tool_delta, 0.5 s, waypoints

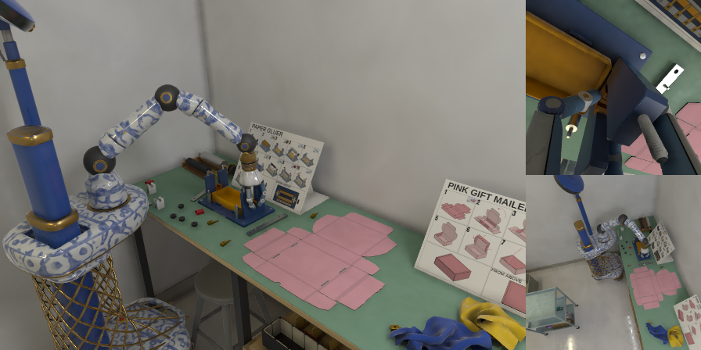R -81 851 1544, 5 100 -3, 68 -6 -73, 25, tips 0 -28 146, 14 9 149, -14 10 149. Base. Camera 915, -2 43 90, 100 6 0

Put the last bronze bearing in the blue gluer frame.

R500500502500500500547t500471499i522511498m478511498 B500500500
